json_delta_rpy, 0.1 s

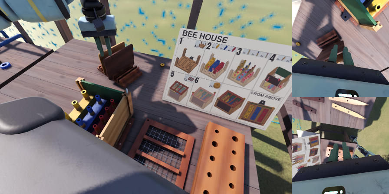R 440 -366 301, 0 0 -100, -86 -51 0, 14. L 510 390 195, 0 -1 -100, -59 81 -1, 18. Base. Head 29 52. Camera 189 36 480, 55 30 -78, 48 -88 0

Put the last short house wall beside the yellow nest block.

{"left": {"position": {"x": 7.1, "y": 5.3, "z": -0.3}, "rotation": {"roll": -0.1, "pitch": 0.0, "yaw": -3.9}}}
